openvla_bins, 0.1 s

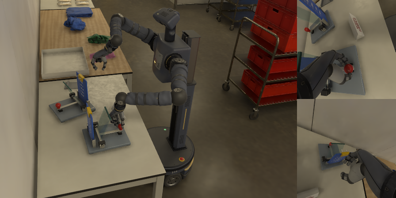R -312 -197 1811, -7 82 56, -99 -12 5, 30, tips 15 24 124, 24 69 125, 6 69 125, -10 40 66, -21 39 60. L -170 160 1717, 18 93 33, 67 13 -73, 27, tips 15 -26 124, 24 -69 125, 6 -67 124, -10 -43 56, -22 -41 51. Base. Camera 1986, 5 -82 -56

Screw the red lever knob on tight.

128 128 128 128 128 128 79 128 128 128 128 128 128 128 128 128 128 128 128 128 128 128 128 127 128 126 163 152 32 128 128 128 128 128 128 128 128 128 128 128 128 128 128 128 128 128 128
